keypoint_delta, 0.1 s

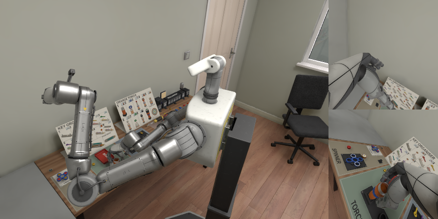R -255 1055 1028, 1 100 2, -98 0 21, 50, tips 13 18 134, 25 83 135, 7 84 135, -11 43 71. L -421 503 868, 7 62 78, 100 -5 -6, 104, tips 9 10 133, 25 -112 135, 6 -113 135, -11 -113 131. Base. Camera 1152, 3 53 85, 100 -5 0

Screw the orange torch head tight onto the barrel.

R500499501504500529496501465t500500500i500500500m500499500r500500500 L500500500 B500500500
